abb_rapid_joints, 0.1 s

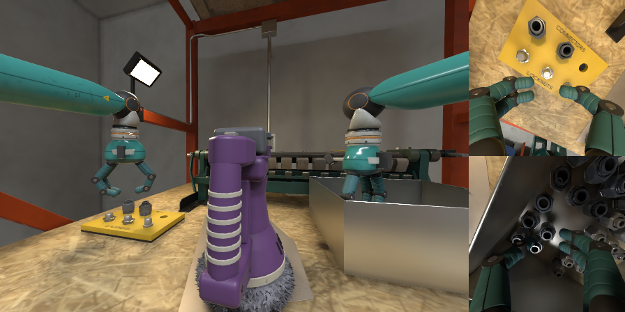R joints 94 62 -81 81 99 -85 102, 540 -267 975, 0 1 -100, 44 -90 -1, 38, tips 0 -28 146, 12 27 147, -12 27 147. L joints 93 52 -72 56 -89 90 -47, 618 292 995, 6 2 -100, 33 -94 0, 35, tips 0 26 129, 12 -26 131, -12 -26 131. Torso joints 479. Base. Camera 198 1 1105, 100 1 -1, 1 -100 0
T_ROB_R: MoveAbsJ [93.7,62.3,-80.5,81.2,99.2,-84.6,102.3], vmax, fine, tool0;
T_ROB_R: g_MoveTo 38.2;
T_ROB_R: Set_thumb [0.0,-28.5,145.7];
T_ROB_R: Set_index [11.5,27.2,147.1];
T_ROB_R: Set_middle [-11.5,26.6,146.7];
T_ROB_L: MoveAbsJ [92.7,51.7,-71.8,56.0,-89.1,89.8,-46.7], vmax, fine, tool0;
T_ROB_L: g_MoveTo 34.9;
T_ROB_L: Set_thumb [0.0,26.4,129.3];
T_ROB_L: Set_index [11.5,-25.7,131.1];
T_ROB_L: Set_middle [-11.5,-25.6,130.5];
Set_torso [478.8];
Set_base [0.0,0.0,0.0];

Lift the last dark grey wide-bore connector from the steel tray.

T_ROB_R: MoveAbsJ [93.5,62.2,-80.5,81.3,99.0,-84.3,102.3], vmax, fine, tool0;
T_ROB_R: g_MoveTo 38.4;
T_ROB_R: Set_thumb [0.0,-28.6,145.7];
T_ROB_R: Set_index [11.5,27.0,147.1];
T_ROB_R: Set_middle [-11.5,26.7,146.7];
T_ROB_L: MoveAbsJ [92.6,51.6,-71.8,55.9,-89.1,89.8,-46.8], vmax, fine, tool0;
T_ROB_L: Set_thumb [0.0,26.3,129.3];
T_ROB_L: Set_index [11.5,-25.8,131.0];
T_ROB_L: Set_middle [-11.5,-25.7,130.4];
Set_base [0.0,0.2,0.0];
